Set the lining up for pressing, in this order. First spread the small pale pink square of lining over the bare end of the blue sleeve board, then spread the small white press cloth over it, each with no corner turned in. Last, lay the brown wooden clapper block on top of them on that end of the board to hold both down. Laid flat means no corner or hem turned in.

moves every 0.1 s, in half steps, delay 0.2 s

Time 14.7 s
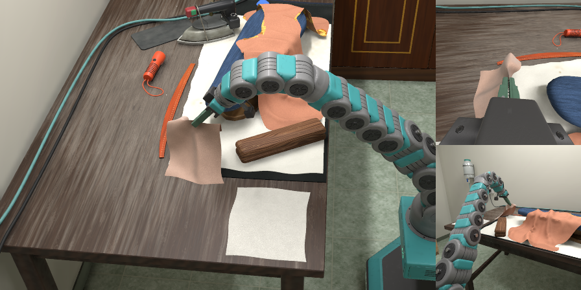C542 R461787587440576524538500593002e556761571

R541462581502508503500
R544464583500506500500
R548470586499504498500
R547480584498502497500
R549480583
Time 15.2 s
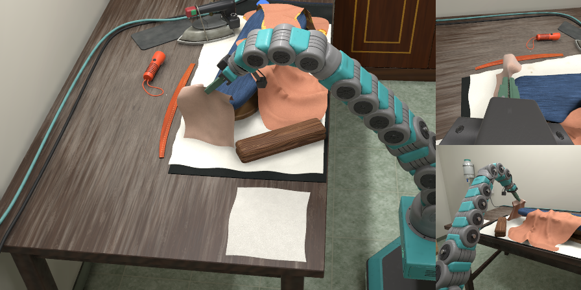C542 R471776610440574530544500590002e564754581

R546482582
R545480580
R543478577
R540484577
R537494576
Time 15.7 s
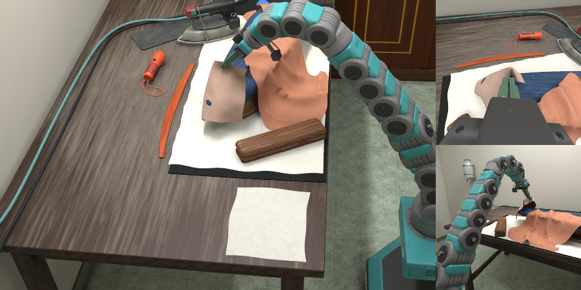C542 R483771632441576529544500590002e572750594

R532510568498500497500
R529526560498502494500
R519540545498502494500
R515546531
R511552524498500497500
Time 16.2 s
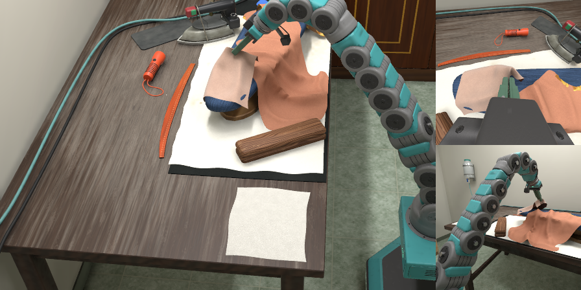C542 R491774651444578529545500589002e577750606

R509550518498500497500
R504548514498500497500
R505536511498500497500
R505524508
hold
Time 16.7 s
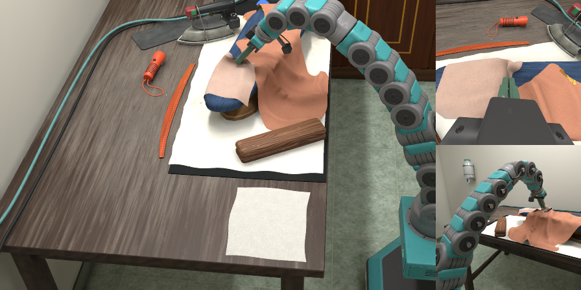C542 R493787656446580527545500589002e581750609

hold
hold
hold
R500502500500500500511
R500502500500500500524
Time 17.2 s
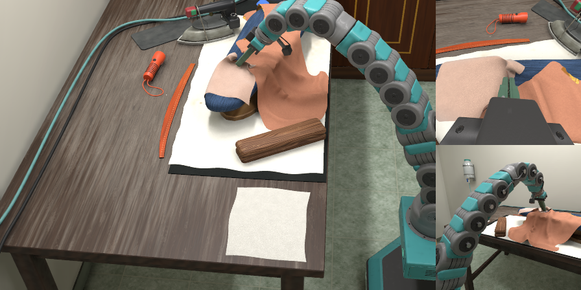C542 R493789657446580527545500589002e581750610

R501502497
R501502497500500500537
R499502498
R500502500500502500538
hold
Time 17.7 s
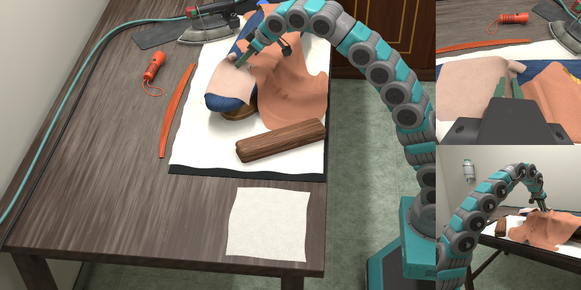C542 R492789656446580527544500590019e582750610

R503502501
R501502502499500498500
R500502500
hold
R502500499
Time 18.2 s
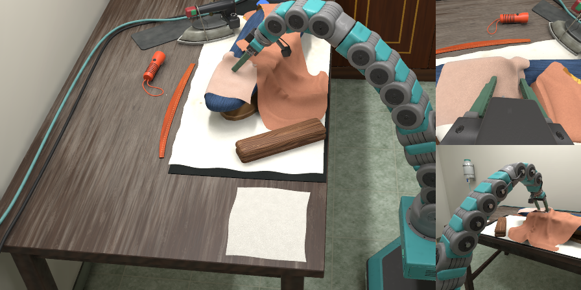C542 R492789655447580527545500589052e581750609

R500488500
R500474500
R502458499
R502448499501500502500
R500456500
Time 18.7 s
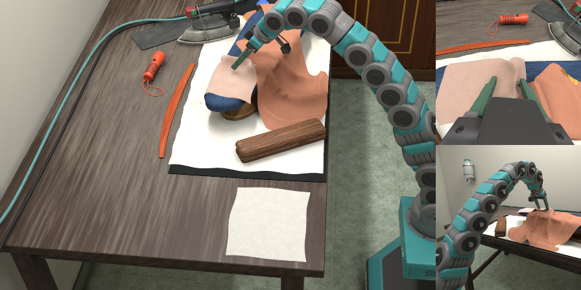C542 R492785655447580527545500589052e580751609

R502466499
R500484500
hold
hold
R512502500500500500490
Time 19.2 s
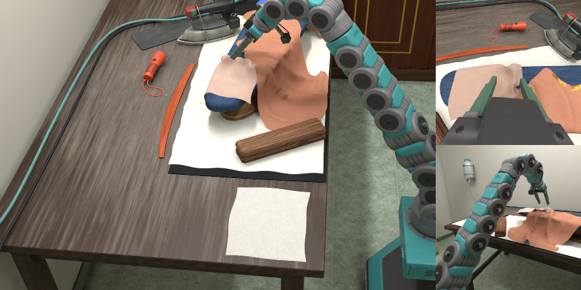C542 R492777655447580527545500589052e574753611

R520510501500500500479
R527510501
R524514501499500498468
R524512501
R523514502499500498472
